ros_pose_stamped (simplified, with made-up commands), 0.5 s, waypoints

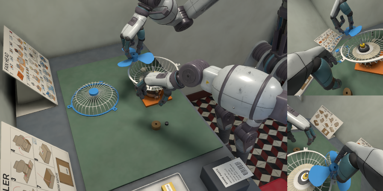R 623 -186 235, 1 0 -100, 96 28 1, 18, tips 21 31 153, 23 82 155, 9 55 79. L 635 42 158, 14 -16 -98, -66 72 -21, 58, tips 21 -18 153, 34 -97 155, 9 -97 155. Base. Camera 943 701 844, -28 -68 -68, -92 40 -2
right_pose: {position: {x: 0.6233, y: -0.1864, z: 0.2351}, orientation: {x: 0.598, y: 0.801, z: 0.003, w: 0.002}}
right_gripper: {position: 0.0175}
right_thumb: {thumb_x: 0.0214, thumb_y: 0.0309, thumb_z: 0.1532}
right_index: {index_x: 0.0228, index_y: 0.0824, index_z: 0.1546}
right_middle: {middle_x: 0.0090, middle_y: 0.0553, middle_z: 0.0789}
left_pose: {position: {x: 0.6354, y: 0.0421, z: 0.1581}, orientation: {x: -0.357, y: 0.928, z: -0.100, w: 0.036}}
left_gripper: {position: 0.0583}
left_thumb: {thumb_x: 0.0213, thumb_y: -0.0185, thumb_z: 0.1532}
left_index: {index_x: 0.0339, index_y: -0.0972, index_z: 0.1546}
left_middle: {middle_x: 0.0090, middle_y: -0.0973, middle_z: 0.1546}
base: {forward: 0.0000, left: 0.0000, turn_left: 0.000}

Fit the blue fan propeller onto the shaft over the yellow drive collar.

right_pose: {position: {x: 0.5584, y: -0.1236, z: 0.2264}, orientation: {x: 0.598, y: 0.802, z: 0.003, w: -0.006}}
right_gripper: {position: 0.0022}
right_thumb: {thumb_x: 0.0234, thumb_y: 0.0481, thumb_z: 0.1492}
right_index: {index_x: 0.0257, index_y: 0.0659, index_z: 0.1507}
right_middle: {middle_x: 0.0090, middle_y: 0.0553, middle_z: 0.0788}
left_pose: {position: {x: 0.6352, y: 0.0420, z: 0.1583}, orientation: {x: -0.357, y: 0.928, z: -0.100, w: 0.036}}
left_thumb: {thumb_x: 0.0214, thumb_y: -0.0180, thumb_z: 0.1529}
left_index: {index_x: 0.0339, index_y: -0.0965, index_z: 0.1545}
left_middle: {middle_x: 0.0090, middle_y: -0.0972, middle_z: 0.1546}
base: {forward: 0.0000, left: 0.0001, turn_left: 0.000}
